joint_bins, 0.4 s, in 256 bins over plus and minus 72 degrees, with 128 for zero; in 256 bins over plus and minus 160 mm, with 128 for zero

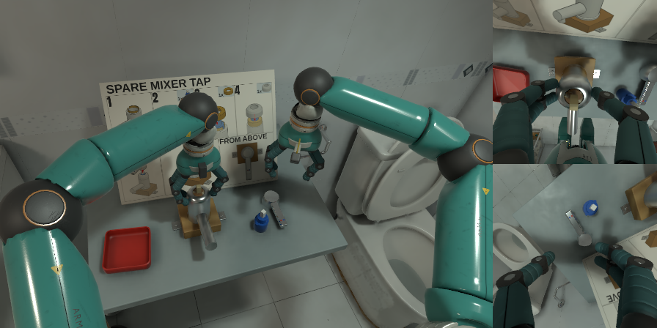R joints 136 67 -84 91 111 -97 -6, 539 -181 990, 0 0 -100, 50 87 0, 60, tips 0 -39 145, 12 38 147, -12 38 146. L joints 145 43 -101 76 -59 84 -33, 560 30 950, 0 0 -100, -1 -100 0, 49, tips 0 33 145, 12 -33 146, -12 -33 146. Torso joints 348. Camera 77 139 1583, 63 -28 -73, -32 -94 9

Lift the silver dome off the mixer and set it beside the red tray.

131 129 129 128 130 125 137 121 128 128 128 128 128 128 128 128 128 128 128 128 128 128 128 128 60 128 106 118 128 145 122 128 145 121 128
